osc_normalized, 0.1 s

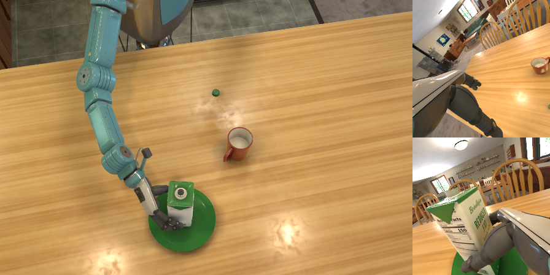R 596 -669 85, 75 45 -49, 50 -86 -2, 89, tips 15 -5 124, 21 99 126, 4 98 126. L 467 -77 397, 0 0 -100, -100 0 0, 96, tips 15 12 123, 21 -106 124, 4 -106 125. Camera 819 -988 1246, -21 42 -88, 84 53 5

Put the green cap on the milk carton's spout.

[0.000, 0.000, 0.000, 0.000, 0.000, 0.000, -0.85, 0.000, 0.000, 0.000, 0.000, 0.000, 0.000, 0.000, 0.000, 0.000, 0.000, 0.000, 0.000, 0.000, 0.000, 0.000, -1.00, 0.000, 0.000, 0.000, 0.000, 0.000, 0.000, 0.000, 0.000, 0.000]
